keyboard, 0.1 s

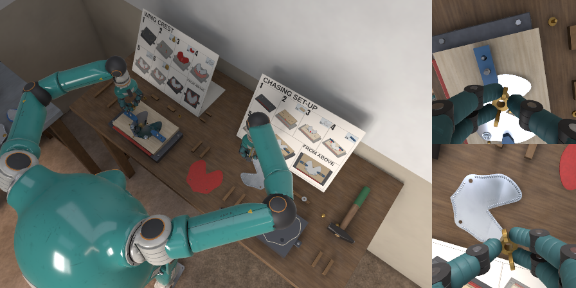R 115 1143 552, 1 100 0, -96 1 28, 7, tips 0 -11 145, 12 13 146, -12 14 146. L -360 1143 788, 1 100 0, 82 -1 58, 6, tips 0 12 145, 12 -9 146, -12 -13 146. Base. Camera 1266, -2 88 47, 100 2 0

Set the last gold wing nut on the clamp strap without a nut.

R> x7 L> x6 B -2 4 0.6
